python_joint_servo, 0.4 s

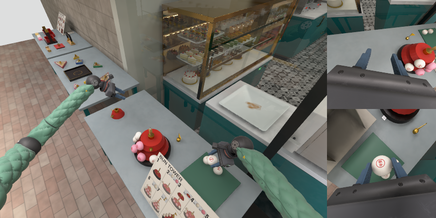R joints 89 51 -99 95 -68 65 -90, 818 -235 204, -6 44 -89, 81 54 22, 54. L joints 40 49 -19 89 -98 70 -32, 916 460 289, 54 -54 -64, -71 -71 0, 56. Torso joints 730. Base. Camera 313 -254 998, 61 39 -69, 53 -85 -1
right.servo_j([1.549, 0.892, -1.729, 1.651, -1.194, 1.137, -1.572])
right.gripper.move(0.054)
left.servo_j([0.705, 0.860, -0.339, 1.548, -1.708, 1.226, -0.551])
left.gripper.move(0.056)
torso.move(0.730)
base.move(0.000, 0.000, 0.000)

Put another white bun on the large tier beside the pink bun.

right.servo_j([1.625, 0.809, -1.764, 1.699, -1.282, 1.239, -1.680])
right.gripper.move(0.044)
